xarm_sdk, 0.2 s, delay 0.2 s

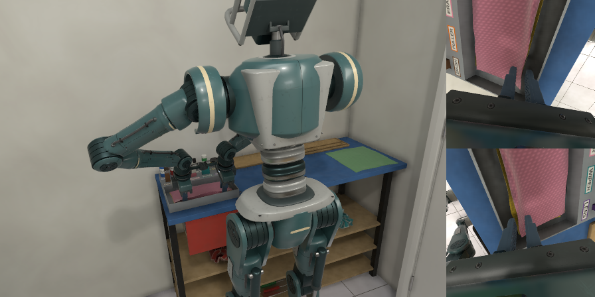R 344 83 46, 34 0 -94, 94 -1 34, 16. L 345 254 47, 34 -1 -94, -94 1 -34, 16. Base. Camera -747 416 685, 88 -28 -37, -32 -94 -6
right.set_servo_cartesian([344.4, 83.0, 46.0, 160.3, -0.1, 89.1])
right.set_gripper_position(125)
left.set_servo_cartesian([344.5, 253.6, 46.6, -160.0, -0.4, -91.0])
left.set_gripper_position(125)
base.move(0.0, 0.0, 0.0)

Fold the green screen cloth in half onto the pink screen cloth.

right.set_servo_cartesian([340.3, 83.1, 66.1, 160.3, 0.0, 89.1])
left.set_servo_cartesian([340.5, 253.0, 67.2, -160.0, -0.4, -91.0])
base.move(0.0, -0.1, 0.0)
